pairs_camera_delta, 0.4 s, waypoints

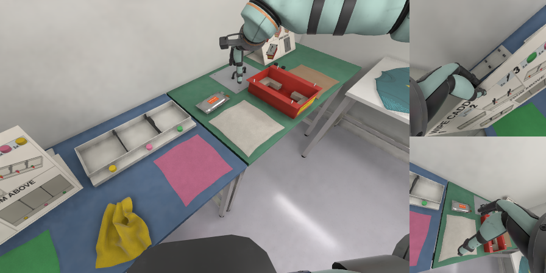R 93 -197 539, 0 64 77, -10 -77 63, 81, tips 13 -10 103, 18 89 104, 3 89 105. L -672 97 413, 20 75 63, 72 32 -61, 0, tips 13 -32 104, 18 -41 105, 3 -42 105. Base. Camera 714, 0 -63 -77

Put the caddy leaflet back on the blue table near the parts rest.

R: position x=+0 y=+0 z=+0 rotation rx=+0.1 ry=-0.2 rz=+0.1 | L: position x=-20 y=+10 z=+44 rotation rx=+0.5 ry=+4.4 rz=+6.2 thumb thumb_x=+4 thumb_y=-29 thumb_z=-15 index index_x=-3 index_y=+18 index_z=-10 middle middle_x=+1 middle_y=+7 middle_z=-4 | base forward=+0 left=+0 turn_left=+0.1
